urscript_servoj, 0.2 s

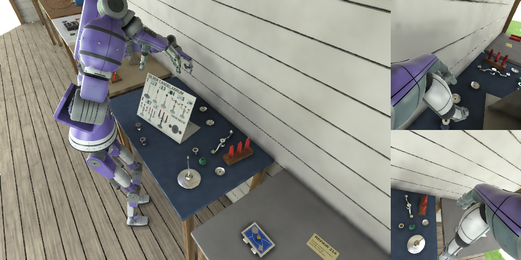R joints 151 51 -76 87 -82 115 -142, 356 -265 649, 0 0 -100, 100 0 0, 96, tips 15 -12 123, 21 106 124, 4 106 125, -13 107 122. L joints 49 76 -33 82 122 -64 -6, 459 370 261, -12 -63 -76, -98 18 0, 36, tips 15 -12 124, 15 -82 126, 6 -44 75, -10 -40 67. Torso joints 525. Base. Camera 424 -980 1035, 5 72 -70, 100 -8 -1
servoj([2.6432, 0.8971, -1.3243, 1.5198, -1.4325, 2.0029, -2.4715]) # right
rq_move(0) # right
set_thumb([0.015, -0.012, 0.123]) # right
set_index([0.021, 0.106, 0.124]) # right
set_middle([0.004, 0.106, 0.125]) # right
set_ring([-0.013, 0.107, 0.122]) # right
servoj([0.8627, 1.3277, -0.5744, 1.4251, 2.1284, -1.1141, -0.1030]) # left
rq_move(160) # left
set_thumb([0.015, -0.012, 0.124]) # left
set_index([0.015, -0.082, 0.126]) # left
set_middle([0.006, -0.044, 0.075]) # left
set_ring([-0.010, -0.040, 0.067]) # left
set_torso([0.525])
set_base([0.000, 0.000, 0.0000])

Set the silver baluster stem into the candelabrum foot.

servoj([0.8228, 1.2705, -0.5821, 1.3450, 2.1183, -1.0971, -0.1889]) # left
rq_move(159) # left
set_ring([-0.010, -0.041, 0.066]) # left
set_base([0.000, 0.000, 0.0001])
